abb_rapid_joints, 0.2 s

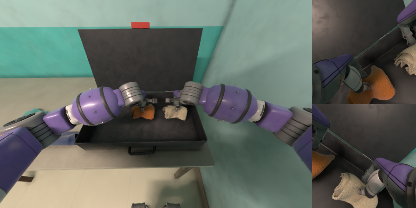R joints 85 41 -78 109 32 -75 70, 535 -111 74, 1 0 -100, 100 0 1, 10, tips 14 25 125, 21 49 125, 8 49 126, -13 48 122. L joints 79 34 -71 108 27 -82 68, 532 72 75, 1 0 -100, -100 0 -1, 10, tips 16 -24 126, 21 -49 125, 8 -50 126, -13 -48 122. Torso joints 439. Base. Head 0 49. Camera 161 0 520, 66 0 -75, 0 -100 0
T_ROB_R: MoveAbsJ [85.3,41.2,-78.0,109.1,31.6,-74.9,70.2], vmax, fine, tool0;
T_ROB_R: g_MoveTo 9.5;
T_ROB_R: Set_thumb [14.3,24.6,124.8];
T_ROB_R: Set_index [20.9,48.7,125.1];
T_ROB_R: Set_middle [8.1,49.4,126.3];
T_ROB_R: Set_ring [-12.8,48.3,122.3];
T_ROB_L: MoveAbsJ [79.3,33.5,-70.8,107.7,26.6,-81.9,68.1], vmax, fine, tool0;
T_ROB_L: g_MoveTo 10.4;
T_ROB_L: Set_thumb [16.4,-24.2,125.5];
T_ROB_L: Set_index [20.7,-49.5,125.3];
T_ROB_L: Set_middle [8.0,-49.7,126.0];
T_ROB_L: Set_ring [-13.0,-48.3,122.1];
Set_torso [439.2];
Set_base [0.0,0.0,0.0];
Set_head [0.1,48.8];

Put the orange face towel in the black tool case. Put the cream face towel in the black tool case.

T_ROB_R: MoveAbsJ [85.3,41.2,-78.0,109.0,31.6,-74.9,70.2], vmax, fine, tool0;
T_ROB_R: g_MoveTo 12.8;
T_ROB_R: Set_thumb [15.1,24.6,123.8];
T_ROB_R: Set_index [21.0,68.3,126.6];
T_ROB_R: Set_middle [4.2,68.0,126.4];
T_ROB_R: Set_ring [-13.8,71.0,123.3];
T_ROB_L: g_MoveTo 12.3;
T_ROB_L: Set_thumb [15.4,-24.8,123.5];
T_ROB_L: Set_index [21.4,-68.1,126.9];
T_ROB_L: Set_middle [4.3,-68.3,126.1];
T_ROB_L: Set_ring [-14.0,-71.1,123.7];
Set_base [0.0,-0.2,0.0];
